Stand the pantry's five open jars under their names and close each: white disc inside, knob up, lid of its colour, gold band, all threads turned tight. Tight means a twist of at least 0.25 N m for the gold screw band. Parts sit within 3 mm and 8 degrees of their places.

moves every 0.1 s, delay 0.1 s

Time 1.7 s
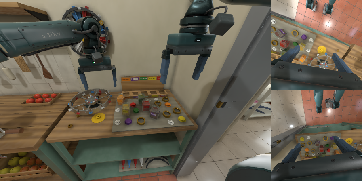C531 R535530321500600500403500476110e598491284 L459549341500600500403500475110e414507282 E486531

hold
R500497500 L500497500
R500491500e500491500 L500491500e500491500
R500483500e500482500 L500482500e500482500
R500477500e500478500 L500476500e500477500
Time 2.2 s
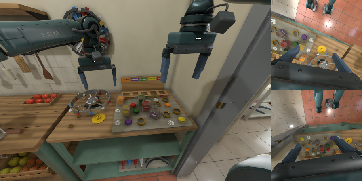C531 R535530321500600500403500476110e598491284 L459548341500600499403500475110e414507282 E486531

R500474500e499477499 L500474500e501477500
R500476500e499478499 L500476500e501478500
R500480500e500480500 L500480500e500480500
R500483500e501481501 L500484500e499481500
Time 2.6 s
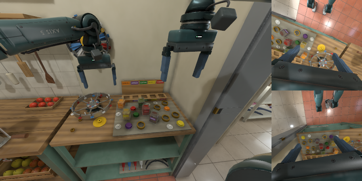C531 R535529321500600500403500475110e597491284 L459547341500600500403500475110e415507282 E486531

R500490500e502485501 L500490500e498485501
hold
hold
hold
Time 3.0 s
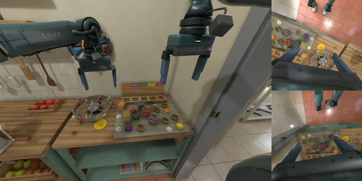C531 R535531321500600500403500476110e598491284 L459549341500600500403500475110e414507282 E486531

hold
hold
L501500500
L503501500500499498500
L508502500500498495500
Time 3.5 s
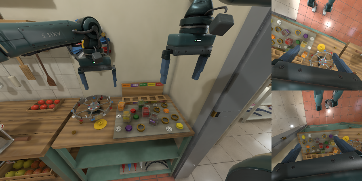C531 R535531321500600500403500476110e598491284 L459549341500600500403500475110e414508282 E486531

L513502499500496492500
L518502499499494489500
L523502499498492485500e495505500
L528500498497490481500e493505499
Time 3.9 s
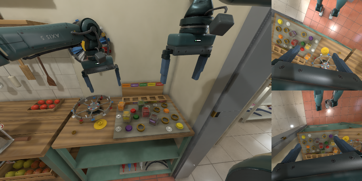C531 R535531321500600500403500476110e598491284 L465550341511599500405511469110e413510283 E486531

L532497497496488479500e491508500
L535492497494486476500e490511501
L537487497491484473500e489512500
L538480497487481470500e488514500
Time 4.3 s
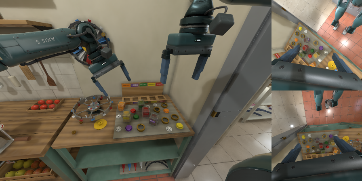C531 R535530321500600500403500475110e598491284 L481548339547588498424540448110e409513283 E486531

L535472499483479468500e486515499
L532464501479477465500e485516498
L525457505475477464500e485517497
L516452509470477463500e485519497
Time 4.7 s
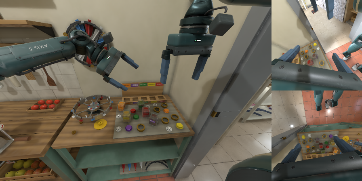C531 R535531321500600500403500476110e598491284 L496534339584554501471547417110e404519282 E486531

L506449514465477462500e484520496
L494448520460478460500e484521495
L481451526456479459500
L470458531453481459500
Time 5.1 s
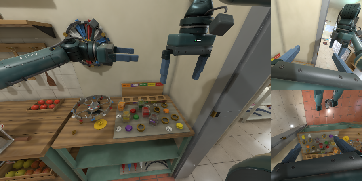C531 R535531321500600500403500476110e598491284 L498514345599508515514505401110e397527280 E486531

L460468535451483457500
L451482538449485456500
L444496538447487455500
L442511535446489455500
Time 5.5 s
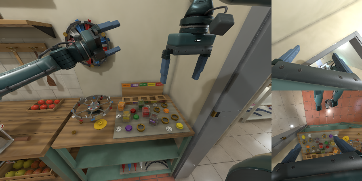C531 R535530321500600500403500476110e598491284 L481500360582472549514427434110e390536276 E486531

L443527530447489455500
L446541523447489455500
L452552514448490457500
L459560503449489458500
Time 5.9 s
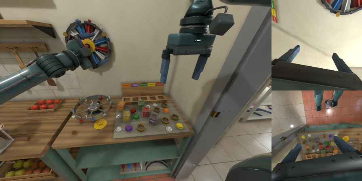C531 R535530321500600500403500476110e598491284 L453513374549485586449415514110e384545270 E486531

L465566492450488461500
L462573483451485466500
L447578476454479473500
L433580468457473479500e481503468
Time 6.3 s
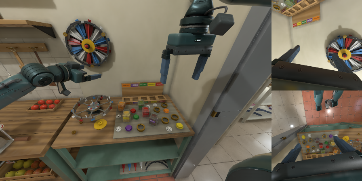C531 R535530321500600500403500476110e598491284 L436544369533530589410481540110e378552262 E486531

L429576458460469484500e481498465
L431568448462468487500e484496467
L436560440464467488500e486495467
L442549435468468489500
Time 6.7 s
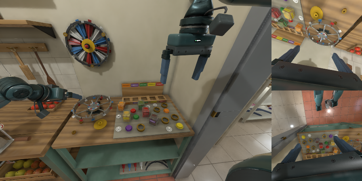C531 R535531321500600500403500476110e598491284 L406576349509574567402518494110e370552247 E486531

L449538434471469491500
L457529435474472493500
L466521440477475494500
L472516444480477495500
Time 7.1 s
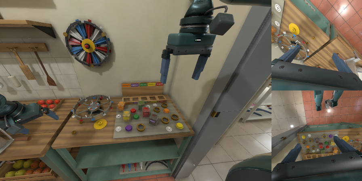C531 R535530321500600500403500476110e598491284 L387590324499593537416519449110e366550232 E486531

L478511451483480496500
L483507459485484497500
L488505466488487498500
L492503474491490499500
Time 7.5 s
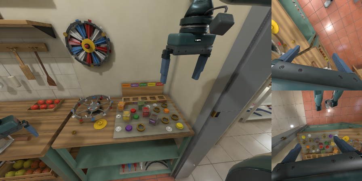C531 R535530321500600500403500476110e598491284 L377596300500600508439506421110e364549222 E486531

L495502483494493500500
L497501492497497500500
hold
hold
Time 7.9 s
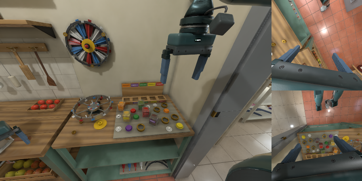C531 R535530321500600500403500476110e598491284 L375597293500600500446500416110e364548218 E486531

L500500500500500500500
B501499496
B503496485
B505492472
B508488460
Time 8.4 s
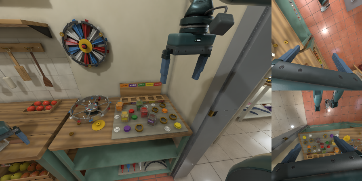C531 R535530321500600500403500476110e597491285 L375597293500600500446500416110e365548217 E486531

B510485449
B511483440
B512481433
B513480428
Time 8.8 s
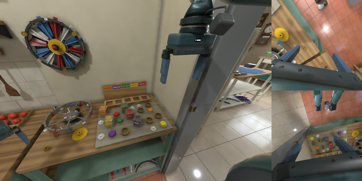C531 R535530321500600500403500476110e596491285 L375597293500600500446500416110e364548214 E486531

B513479427
B513479427
B512480429
B511481435
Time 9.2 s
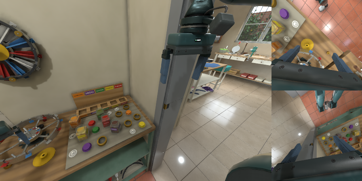C531 R535530321500600500403500476110e595491285 L375597293500600500446500416110e364548214 E486531

B511483442
B509486452
B507490463
B505494475
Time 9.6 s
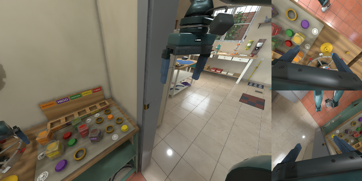C531 R535531321499600500403499476110e596491284 L375597293500600500446500416110e364548216 E486531

B502497488
B504497494
B513493490
B526486480
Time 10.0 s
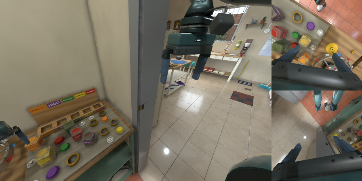C531 R535530321500600500403500475110e598491284 L375597293500600500446500416110e364548218 E486531

B537479471
B544474464
B549471460
B552469458
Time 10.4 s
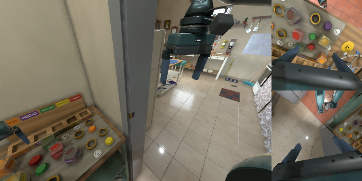C531 R535530321500600500403500476110e596491282 L375597293500600500446500416110e364548213 E486531

B550470459
B547472461
B541476466
B531481474
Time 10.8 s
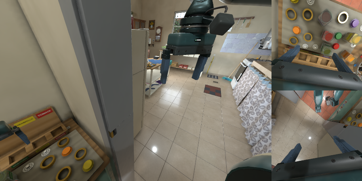C531 R535531321500600500403500476110e598491284 L375597293500600500446500416110e364548218 E486531

B520488483
B509495492
hold
hold
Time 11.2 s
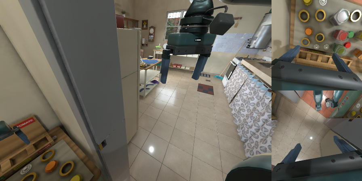C531 R535531321499600500403499476110e597491283 L375597293500600500446500416110e364548218 E486531

hold
hold
hold
hold
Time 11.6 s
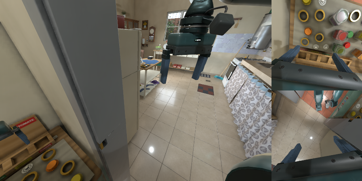C531 R535530321500600500403500476110e598491284 L375597293500600500446500416110e364548218 E486531

hold
E514503
E541509
E574516
E603522
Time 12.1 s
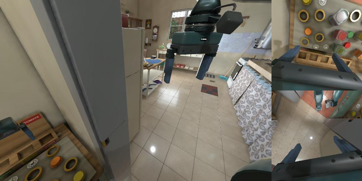C531 R540530318500600500402500481110e601491278 L379597300500600500441500419110e364547226 E489532

E618525
E616525
E596521
E562514
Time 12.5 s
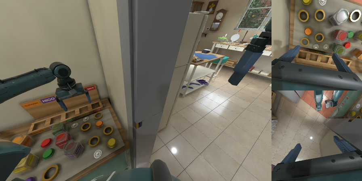C537 R576528291500600500404500528110e612489227 L424595348500600500411500455110e377545288 E516537

hold
hold
hold
hold
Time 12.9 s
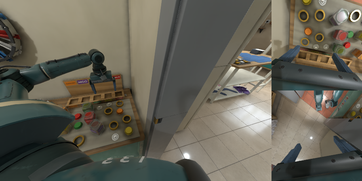C540 R587527273500600500412500547110e609488204 L451594361500600500403500474110e393544313 E528540

hold
hold
L484507498500500500463
L466515496
L453521495500501500500
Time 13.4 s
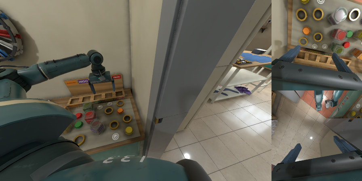C540 R588527273500600500412500548110e609488203 L446596361500600500403500475104e391544312 E529540

L446525495
L444526494
L448526494
L459524495
